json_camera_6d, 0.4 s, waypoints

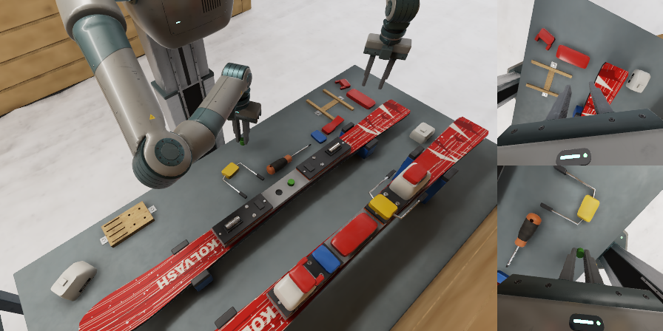R -22 -94 978, 4 58 81, -93 -27 25, 18. L 445 -296 995, 4 58 81, 93 27 -24, 45. Base. Camera 801, -4 -58 -81
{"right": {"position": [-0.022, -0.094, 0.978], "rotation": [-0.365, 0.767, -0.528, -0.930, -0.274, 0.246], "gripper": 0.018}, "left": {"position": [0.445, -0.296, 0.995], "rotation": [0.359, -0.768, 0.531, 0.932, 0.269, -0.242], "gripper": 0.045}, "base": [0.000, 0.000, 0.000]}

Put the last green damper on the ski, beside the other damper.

{"right": {"position": [0.050, -0.004, 0.838], "rotation": [-0.358, 0.768, -0.530, -0.933, -0.269, 0.241], "gripper": 0.000}, "left": {"position": [0.445, -0.296, 0.995], "rotation": [0.359, -0.768, 0.530, 0.932, 0.269, -0.242], "gripper": 0.045}, "base": [0.000, 0.000, 0.000]}
